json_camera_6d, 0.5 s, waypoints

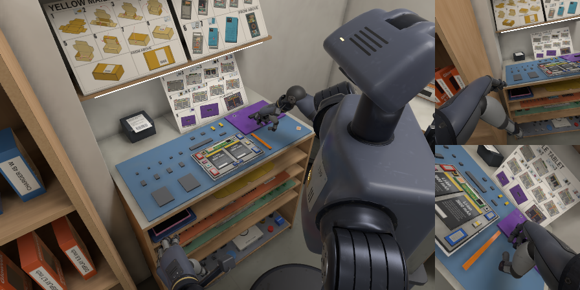R 207 -70 1227, 4 75 66, -78 -39 49, 12, tips 17 28 107, 17 67 108, 6 44 74, -10 40 66, -22 39 59. L -69 276 710, 19 27 94, 72 61 -32, 96, tips 15 12 123, 21 -106 124, 4 -106 125, -13 -107 122, -28 -104 102. Camera 817, -4 -75 -66
{"right": {"position": [0.207, -0.070, 1.227], "rotation": [-0.629, 0.529, -0.569, -0.776, -0.393, 0.493], "gripper": 0.012, "thumb": [0.017, 0.028, 0.107], "index": [0.017, 0.067, 0.108], "middle": [0.006, 0.044, 0.074], "ring": [-0.010, 0.040, 0.066], "little": [-0.022, 0.039, 0.059]}, "left": {"position": [-0.069, 0.276, 0.710], "rotation": [0.663, -0.744, 0.076, 0.723, 0.611, -0.322], "gripper": 0.096, "thumb": [0.015, 0.012, 0.123], "index": [0.021, -0.106, 0.124], "middle": [0.004, -0.106, 0.125], "ring": [-0.013, -0.107, 0.122], "little": [-0.028, -0.104, 0.102]}}

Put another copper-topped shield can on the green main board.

{"right": {"position": [0.370, -0.097, 1.287], "rotation": [-0.431, 0.604, -0.670, -0.901, -0.259, 0.347], "gripper": 0.012, "thumb": [0.017, 0.028, 0.107], "index": [0.017, 0.066, 0.108], "middle": [0.006, 0.044, 0.074], "ring": [-0.010, 0.040, 0.065], "little": [-0.021, 0.039, 0.059]}, "left": {"position": [-0.069, 0.276, 0.710], "rotation": [0.663, -0.745, 0.078, 0.724, 0.611, -0.321], "gripper": 0.096, "thumb": [0.015, 0.012, 0.123], "index": [0.021, -0.106, 0.124], "middle": [0.004, -0.106, 0.125], "ring": [-0.013, -0.107, 0.122], "little": [-0.028, -0.104, 0.102]}}
